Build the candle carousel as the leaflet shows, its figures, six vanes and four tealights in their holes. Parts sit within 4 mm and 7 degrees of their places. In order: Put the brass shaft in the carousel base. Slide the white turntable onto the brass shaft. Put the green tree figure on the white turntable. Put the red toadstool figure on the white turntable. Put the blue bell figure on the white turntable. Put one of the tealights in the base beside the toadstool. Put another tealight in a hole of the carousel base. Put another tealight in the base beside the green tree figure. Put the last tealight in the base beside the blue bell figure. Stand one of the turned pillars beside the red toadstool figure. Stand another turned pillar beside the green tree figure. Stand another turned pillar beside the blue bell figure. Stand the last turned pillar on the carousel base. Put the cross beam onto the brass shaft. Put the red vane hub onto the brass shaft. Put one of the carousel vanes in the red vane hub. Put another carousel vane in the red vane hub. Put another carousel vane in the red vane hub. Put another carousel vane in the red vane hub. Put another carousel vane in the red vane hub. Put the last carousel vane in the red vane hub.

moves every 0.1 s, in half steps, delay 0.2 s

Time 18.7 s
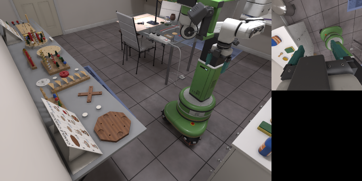C541 R613635446500600500446500584094e676592497

B525472504
B529467505
B532462505
B535458505
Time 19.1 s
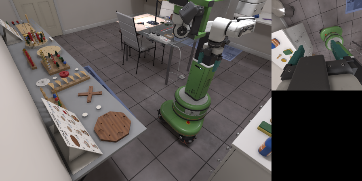C541 R602635449500600500445500584094e664592502

B538456506
B540453506
B542450507
B545448507
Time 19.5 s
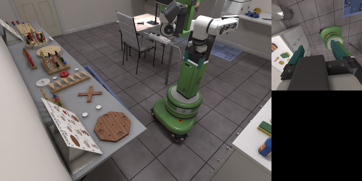C541 R581635455500600500444500583094e642592509

B546447507
B546446507
B547445507
B547445508
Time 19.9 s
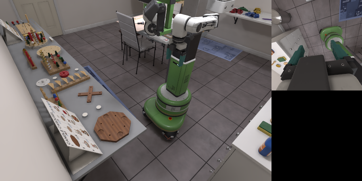C541 R555635462500600500442500582094e615592517

B546446508
B545447507
B544449506
B542451506
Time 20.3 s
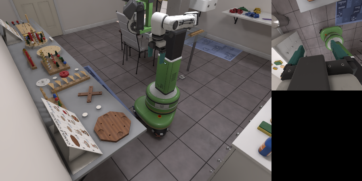C541 R527635469500600500440500580094e586592525

B541454509
B540457507
B535458503
B530462504
